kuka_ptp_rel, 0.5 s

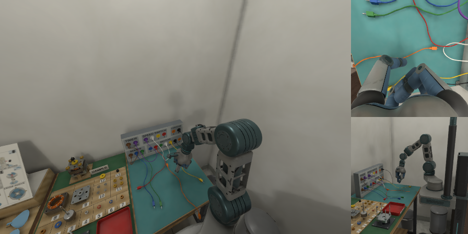R joints 60 -57 3 133 -14 36 54, 452 -91 104, 13 19 -97, 68 -73 -5, 21, tips 0 -22 158, -23 0 94, 0 18 158, 17 0 122. Torso joints 587. Base. Camera 23 126 761, 79 -35 -51, -41 -91 0

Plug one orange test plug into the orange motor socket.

PTP_REL {A1 12.98, A2 -24.37, A3 0.71, A4 3.87, A5 11.48, A6 -16.11, A7 22.69}
GRIP(20.8)
